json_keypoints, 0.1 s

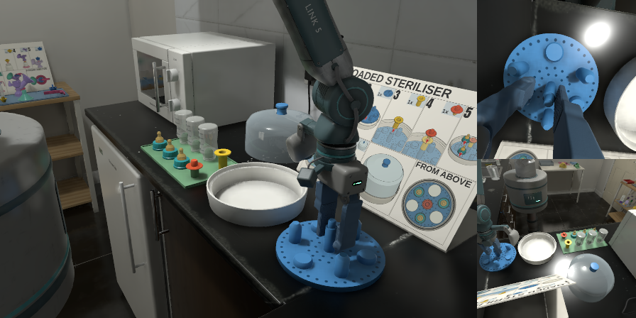R 522 -330 47, 0 0 -100, 35 94 0, 38. Camera -10 -641 458, 64 65 -41, 71 -70 -1
{"arm": {"points": [522.6, -330.1, 167.3, 512.1, -357.2, 47.3, 532.4, -302.8, 47.3]}}

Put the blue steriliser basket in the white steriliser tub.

{"arm": {"points": [522.9, -330.4, 166.7, 517.2, -344.9, 46.8, 528.1, -315.8, 46.7]}}
